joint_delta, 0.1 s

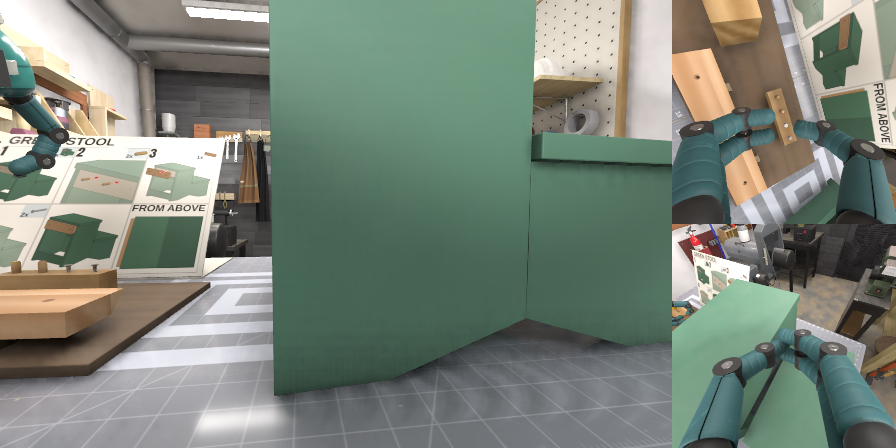R joints 109 53 -40 82 -82 70 -86, 574 -14 1339, 46 72 -52, 84 -54 -1, 0, tips 0 -5 143, 12 1 145, -12 1 145. L joints 42 131 -20 125 -80 74 37, 374 465 1108, 29 34 -89, 95 1 32, 18, tips 0 18 130, 12 -17 131, -12 -17 131. Torso joints 460. Base. Head 18 3. Camera 196 27 1075, 95 31 -5, 31 -95 0

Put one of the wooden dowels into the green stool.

R502501499507498500507500t500524484i500480488m500480488 L513508483504503492496501t500500500i500500500m500500500 B516493509 E500500
